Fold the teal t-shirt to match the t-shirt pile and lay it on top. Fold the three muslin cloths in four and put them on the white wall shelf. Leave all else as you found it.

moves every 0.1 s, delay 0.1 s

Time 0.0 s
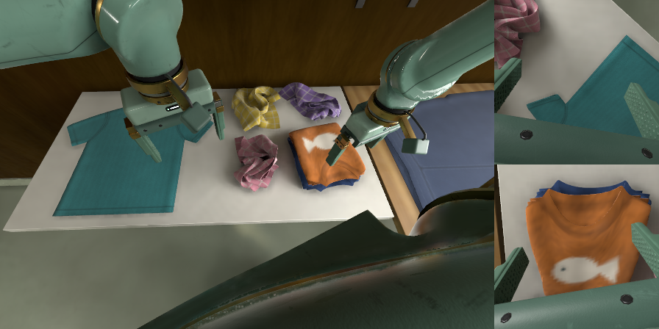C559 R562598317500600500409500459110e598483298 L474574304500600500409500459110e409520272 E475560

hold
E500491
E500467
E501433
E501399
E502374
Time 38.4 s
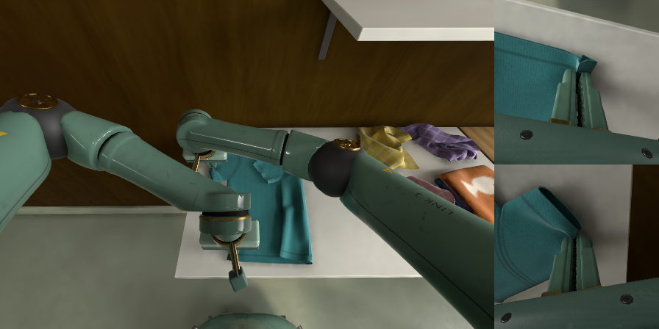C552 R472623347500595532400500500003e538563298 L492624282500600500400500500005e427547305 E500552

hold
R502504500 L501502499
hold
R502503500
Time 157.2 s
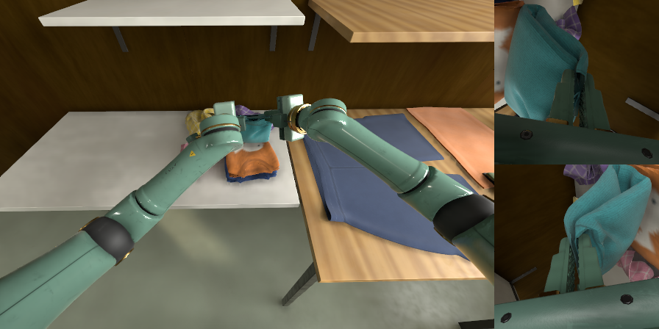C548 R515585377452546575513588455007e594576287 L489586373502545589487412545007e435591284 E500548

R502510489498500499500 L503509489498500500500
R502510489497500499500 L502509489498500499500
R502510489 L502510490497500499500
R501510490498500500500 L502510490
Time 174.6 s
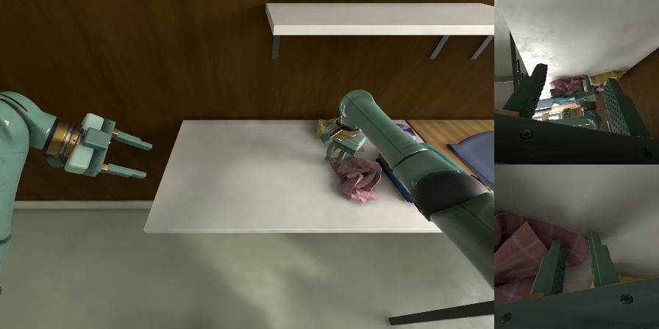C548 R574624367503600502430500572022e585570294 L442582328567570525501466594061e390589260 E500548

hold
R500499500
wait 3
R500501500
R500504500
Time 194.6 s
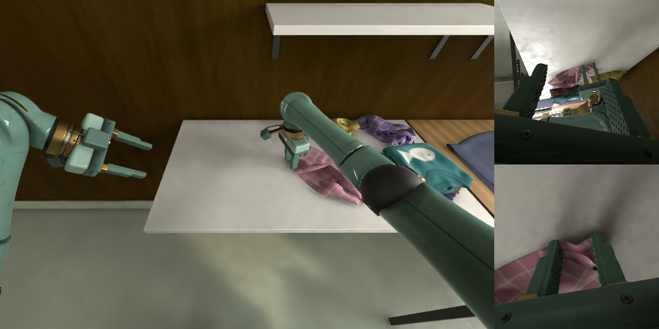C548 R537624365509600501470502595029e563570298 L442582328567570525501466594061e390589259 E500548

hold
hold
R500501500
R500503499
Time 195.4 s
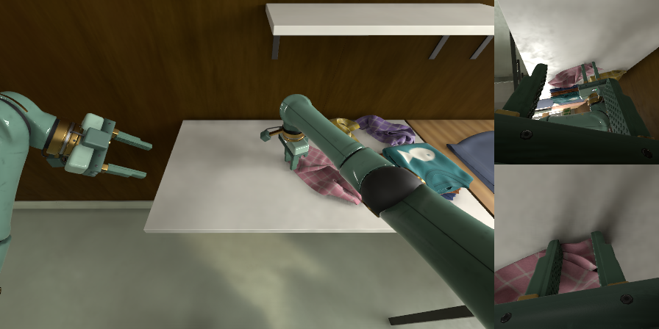C548 R537625365509600501470502595032e563570299 L442582328567570525501465594061e390589260 E500548

hold
R501504499 L500500501
R501503499
R500503499499500500497
hold
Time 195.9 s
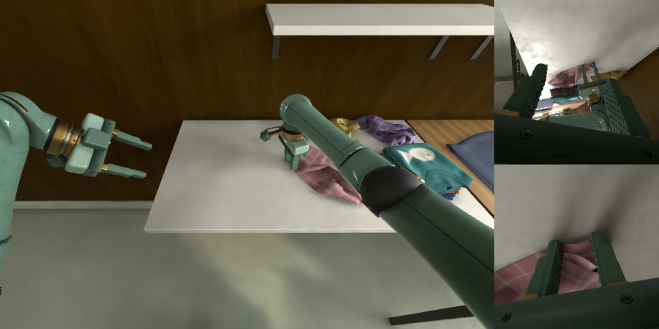C548 R537625365509600501470502595032e563570299 L442582328567570525501466594061e390589260 E500548

hold
hold
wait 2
R501503499500500501497
hold
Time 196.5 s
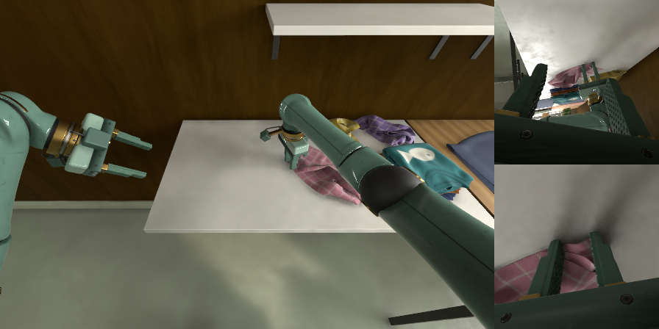C548 R537625365509600501470502595027e563570299 L442582328567570525501466594061e390589260 E500548

hold
hold
R500503499500500500495
hold
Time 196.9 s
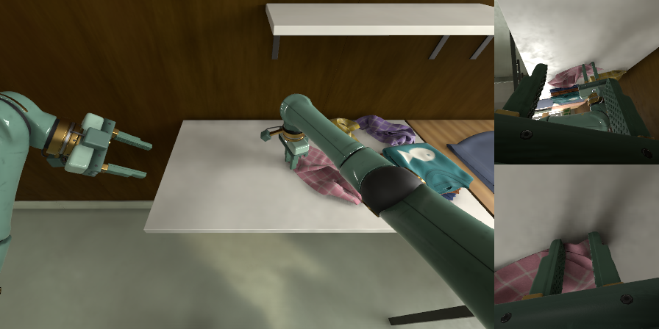C548 R537625365509600501470502595022e563570298 L442582328567570525501466594061e390589260 E500548

hold
hold
R500503499500500500495
hold
hold
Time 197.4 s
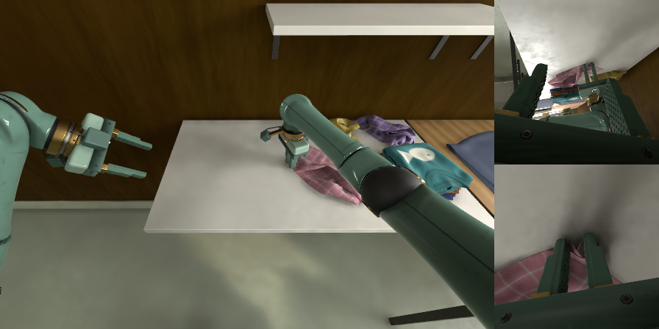C548 R537625365509600501470502595017e563571298 L442582328567570525501466594061e390589260 E500548

hold
R500503499499500500495
hold
hold
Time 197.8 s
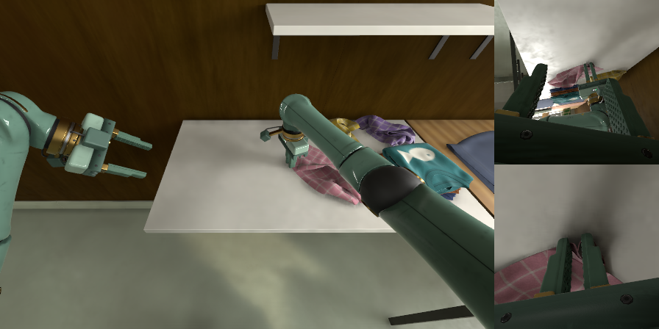C548 R537625365510600500470502595012e562570299 L442582328567570525501466594061e390589260 E500548

hold
R501503499500500501497
R501502499500500501505
R500503499500500500490
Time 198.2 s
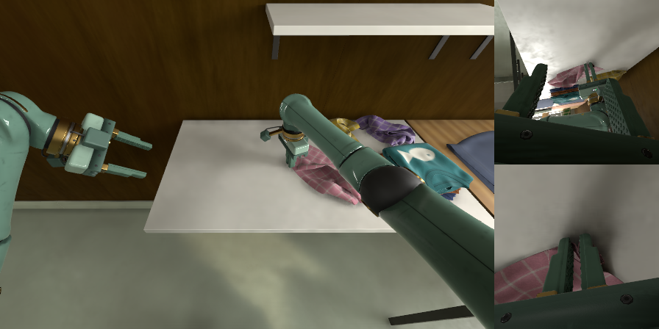C548 R537625365509600501470502595008e563570298 L442582328567570525501466594061e390589260 E500548

R500503500
R500503499500500500504
hold
R501503499500500501495
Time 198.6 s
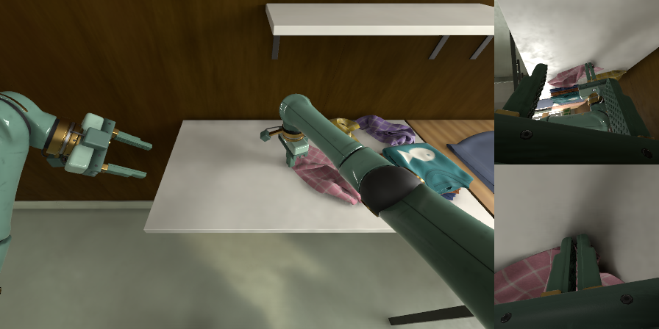C548 R537625365509600501470502595004e563570298 L442582328567570525501466594061e390589260 E500548

hold
hold
hold
hold
hold
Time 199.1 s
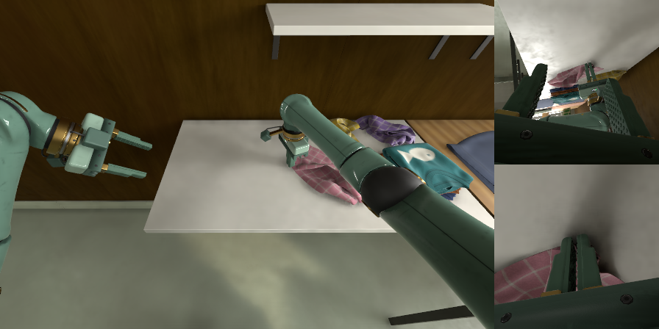C548 R537625365509600501470502595003e563571298 L442582328567570525501466594061e390589260 E500548

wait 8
R500500499
R500496499
R499491499
R499487499500499499500
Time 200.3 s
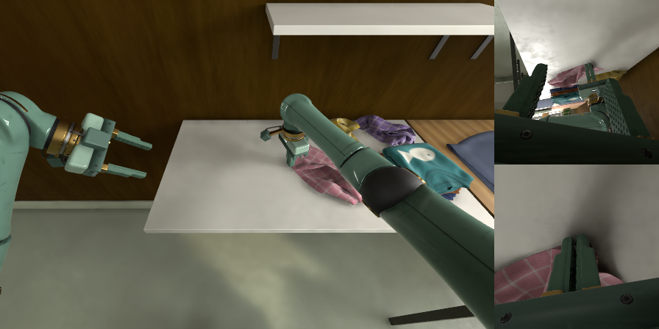C548 R537624365509600501470502595003e563570298 L442582328567570525501466594061e390589259 E500548

R499486499501497498500
R497486498501495499500
R496486496501494499500
R496486495501493498500
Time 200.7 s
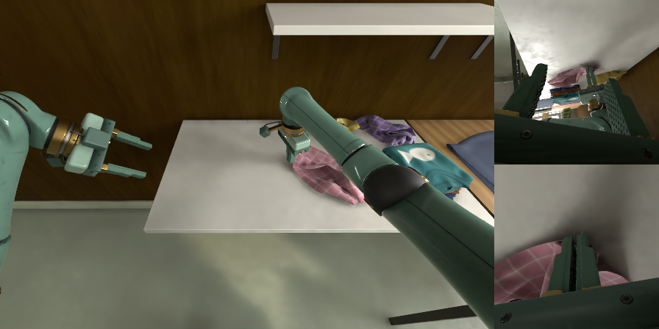C548 R536618364510599503465501594003e565570298 L442582328567570525501466594061e390589260 E500548

R495487494501493498500
R495488493501494498500
R495491493500495499500
R497493495500496499500
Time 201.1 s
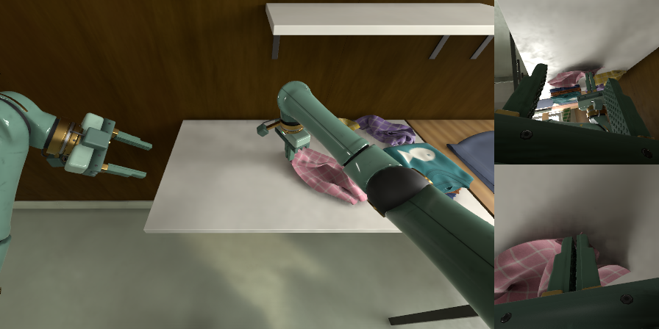C548 R534613362512599506456500590003e566571298 L442582328567570525501466594061e390589260 E500548

hold
hold
hold
hold
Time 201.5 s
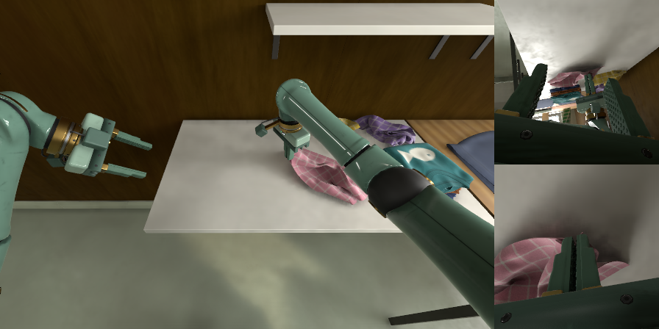C548 R534612361513599506454501589003e566571298 L442582328567570525501466594061e390589260 E500548

R497495496501496500500
R494490492501492499500
R492485488501488498500
R490481486502485498500
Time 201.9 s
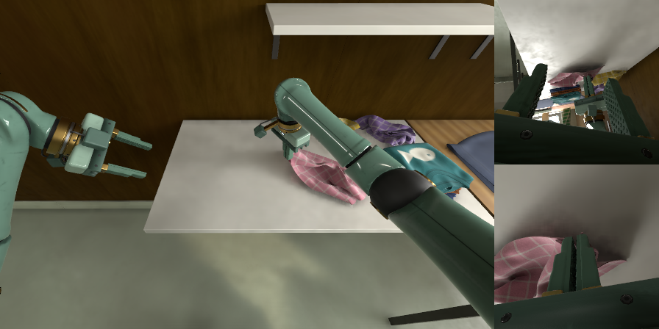C548 R532609358513599509446500584003e568571297 L442582328567570525501466594061e390589260 E500548

R489479484502483498500e512495501
R489479484502482498500e514488503
R489480485501482498500e514483505
R490480486501482498500e512482505
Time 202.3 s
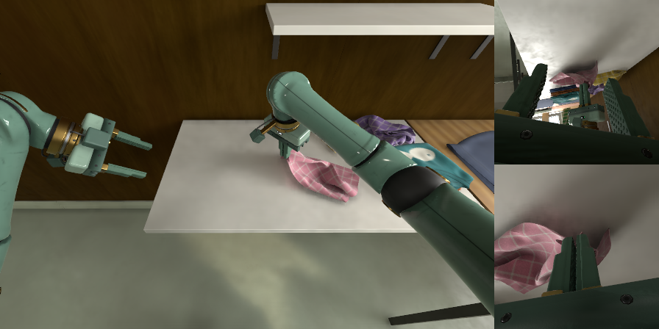C548 R527600352513598516426499567003e573568298 L442582328567570525501466594061e390589260 E500548

R490481487502483498500e511482505
R490480487502482498500e511481505
R491481488502482498500e510481504
R492481489502483499500e509483503
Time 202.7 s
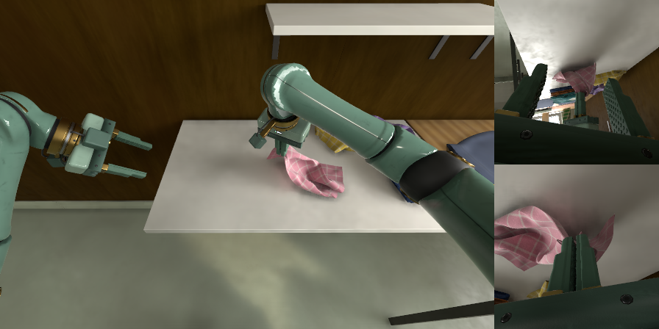C548 R523593347511597523411500547003e578560300 L442582328567570525501466594061e390589260 E500548

R492481489503483500500e508489501
R492482489504482500500
R492483490504482500500
R493484490504483500500
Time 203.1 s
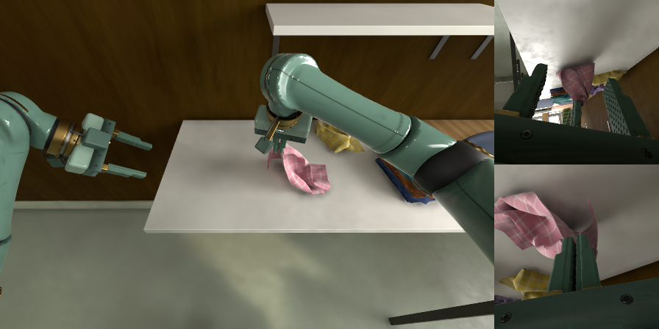C548 R520585343505595530403498523003e581557300 L442583328567570525501466594061e390589260 E500548

R493484490504483500500
R493484490504483500500
R493484491504483500500e502504499
R493484491504482500500
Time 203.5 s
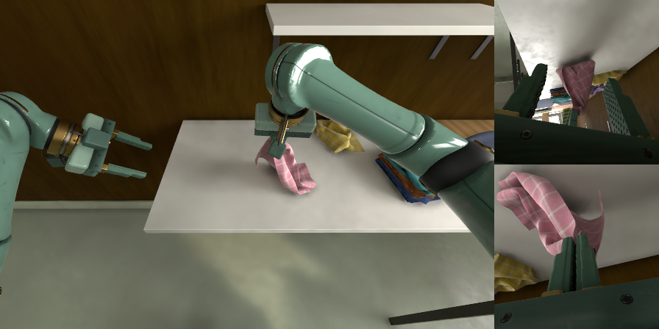C548 R517579339497593536400497498003e582558300 L442582328567570525501466594061e390589260 E500548

R493485492504483500500
R494484493504483500500
R495484493504483501500
R495484493504483501500e500507498
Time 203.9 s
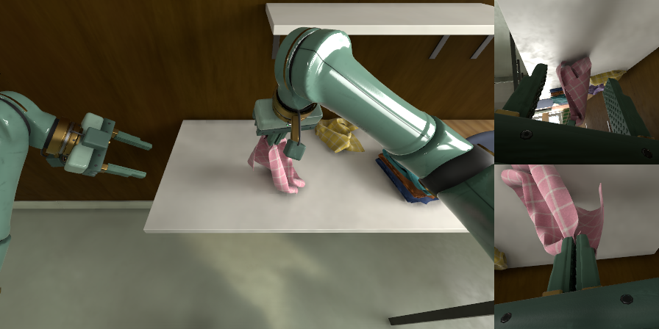C548 R514572336487591540404498473003e583558299 L442582328567570525501466594061e390588260 E500548

R495485494504483500500
R495485495504482500500
R496484496505482502500
R496483497504483503500
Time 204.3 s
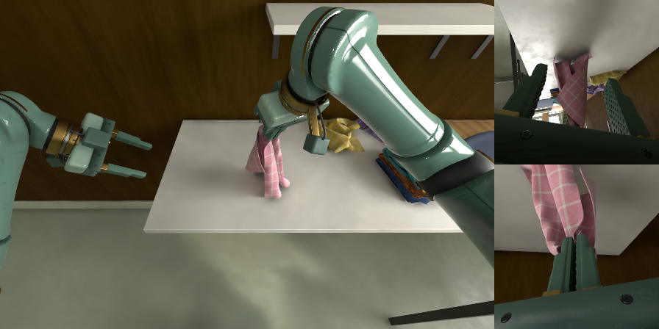C548 R513566334475588540414499449003e583561299 L442582328567570525501466594061e390588260 E500548

R496483497504484504500e496510497
R496483497503483504500e495510497
R496484497503483504500
R497484497504483504500
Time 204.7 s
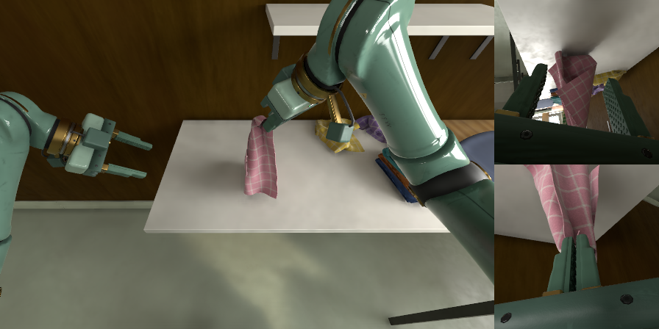C548 R511559333461585537429498430003e581565298 L442583329567570525501466594061e390589260 E500548

R497484497504483505500
R497483498503483505500
R497484498503483504500e491504501
R497484498504483504500
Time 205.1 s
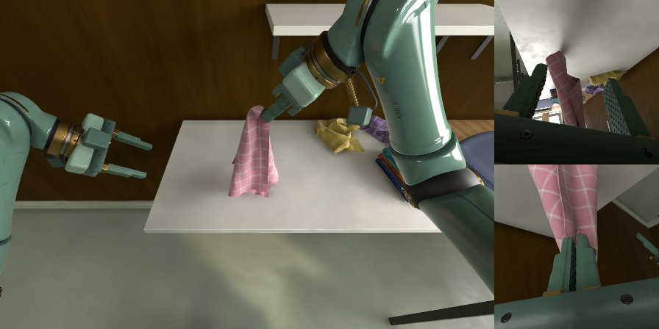C548 R510553332448580529448497414003e579566298 L442583329567570525501466594061e390589260 E500548

R497484498504484505500
R498483499503484505500
R499486499502486503500
R499490499502490502500
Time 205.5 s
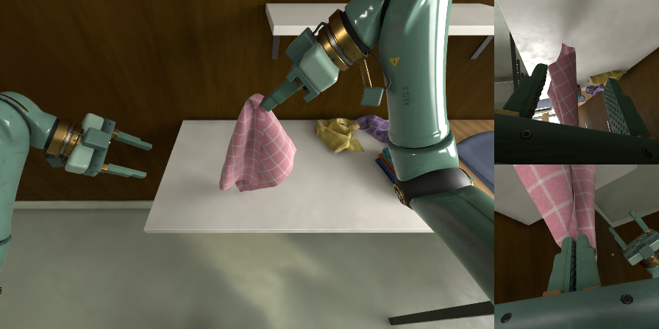C548 R509546332437575519469499405003e576566299 L442583329567570525501466594061e390589260 E500548

R499495499
R500498499501499501500
hold
hold
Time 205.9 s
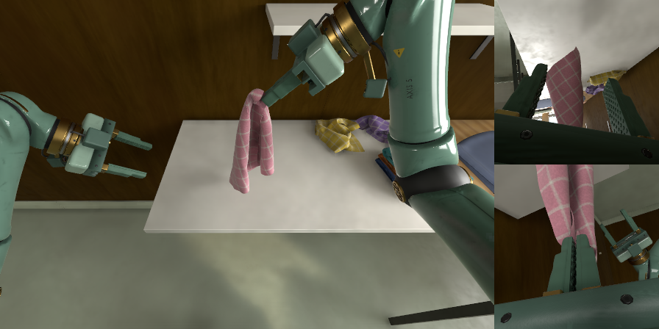C548 R509545332436574518473500404003e576566299 L442583328567570525501466594061e390589260 E500548

hold
R500497499e509492500 L500497499e494493499
R500491499500499500500e522477498 L500492499e485479495
R500484498e529464494 L500484499e480465492
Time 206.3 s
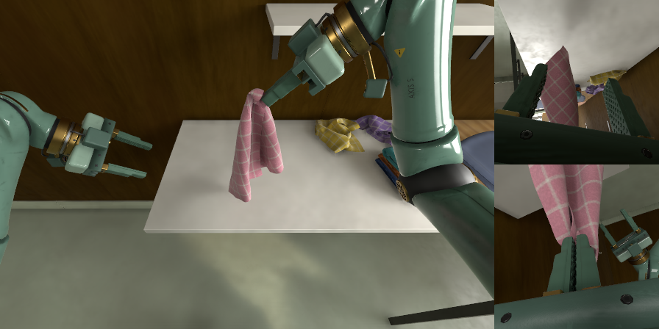C548 R509545332436575518473500404003e580562299 L443582329567570525501466594061e387586259 E500548

R501478498e527457491 L499478498501500500500e481458491
R501473498e523454490 L499473498e483455493
R501472499e517455491 L499472499e487457495
R500473500e512460491 L500474500e491462496
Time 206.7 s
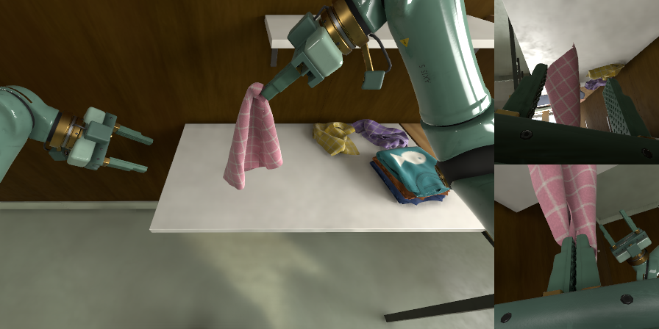C548 R509543335436575518474500404003e590552300 L442581333567570525501465594061e380577261 E500548

R501476500e508466492 L500476500e495467496
R501480499e506471492 L500479499e498472496
R500480499e505472492 L499480499e498473496
R500479500501500500500e504471493 L500480500e498472497
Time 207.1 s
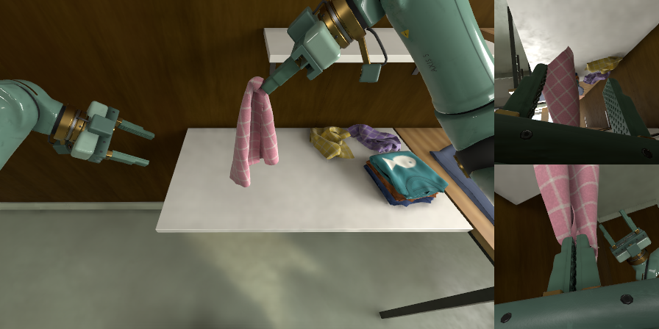C548 R509543339436574517474500404003e592548300 L442581336567570525501465594061e379573263 E500548

R500478500e504471493 L500478500e498472497
R501479500e503472493 L500479500e499473497
R501480500e503472493 L500479499e499473497
R500479500e503471493 L500479500e499472498
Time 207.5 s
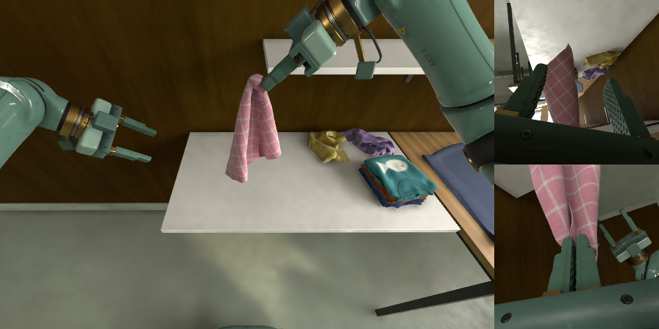C548 R509543343436574518474501404003e594545301 L442581340567570525501465594061e378571265 E500548

R500479500e502471494 L500479500e499473498
R500481500e502472494 L499481500e499474498
R501485500e503476494 L499485500e500476497
R500492500499500500500e503483495 L500492500e499483497
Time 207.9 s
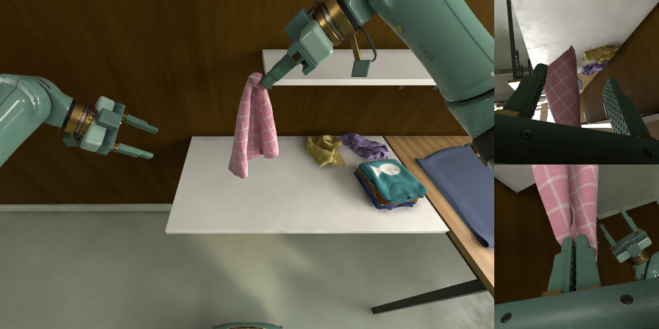C548 R509545346436574518474501404003e595543301 L442582343567570525501465594061e378569267 E500548

Re501492498
L500501500499500500500
L500499500
hold
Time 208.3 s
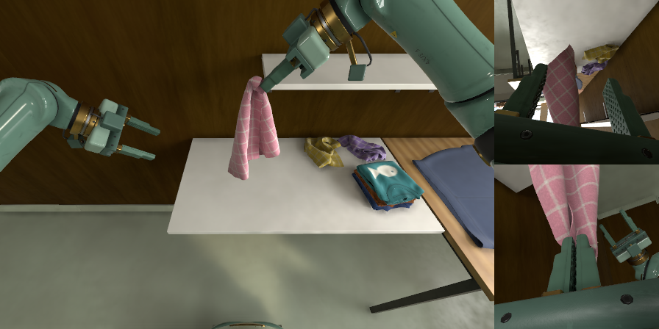C548 R509546347436575517474500404003e595543301 L442584344567570524501466594061e378568267 E500548

R501498499
L500499499
hold
hold
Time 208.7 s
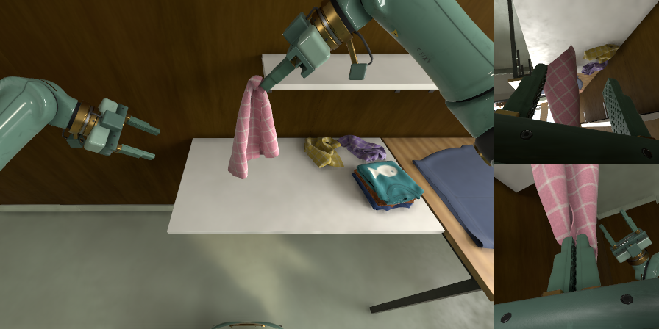C548 R509546347436575517474500404003e595542301 L442583344567570524501466594061e378568267 E500548

hold
hold
hold
hold
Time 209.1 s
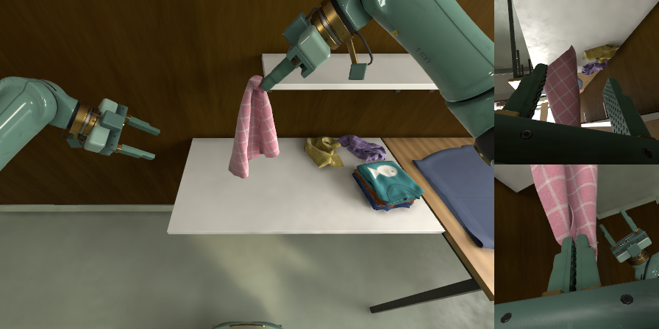C548 R509546347436575517474500404003e595542301 L442583344567570524501466594061e378568267 E500548

hold
hold
hold
hold
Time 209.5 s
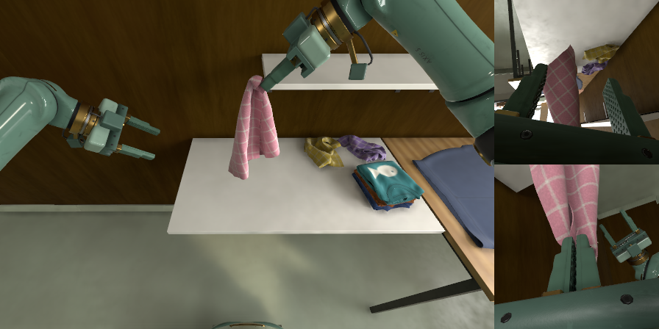C548 R509546347436575517474500404003e595542301 L442583344567570524501466594061e378568267 E500548

hold
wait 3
R499500498500503500500
R499500495499506499500
R499499493499509498500
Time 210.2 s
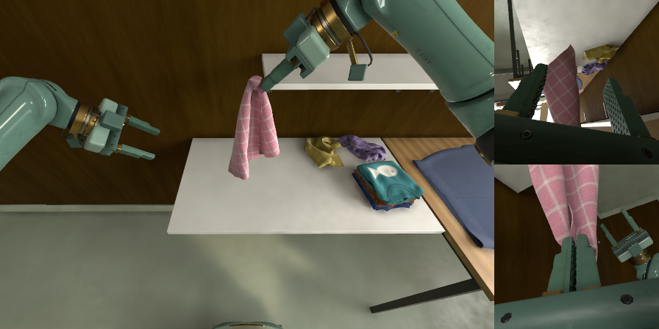C548 R509546346437575520469499405003e596542301 L442583344567570524501466594061e378568267 E500548

R499499491498511498500
R499499490498513498500
R500499490498513497500
R499499490497513497500
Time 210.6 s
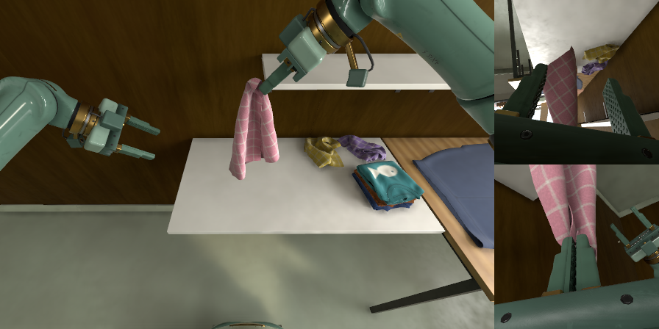C548 R508546342444578528453498412003e597538300 L442583344567570524501466594061e378568267 E500548

R499499491497513497500
R498499490498513498500
R499500490498513498500
R499500490497513497500
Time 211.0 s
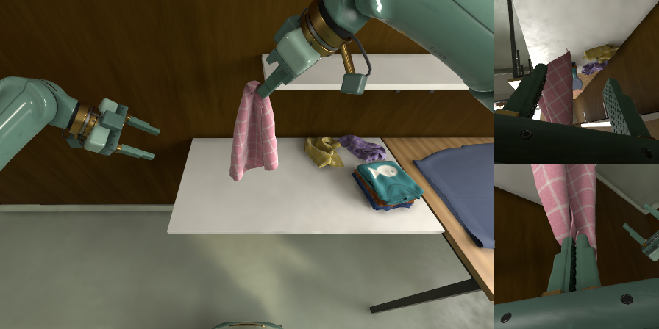C548 R508546339453581536437497422003e597532300 L442583344567570524501466594061e378568267 E500548

R499499491497513497500
R499499491498513497500
R499499490498513497500
R499499490498513497500
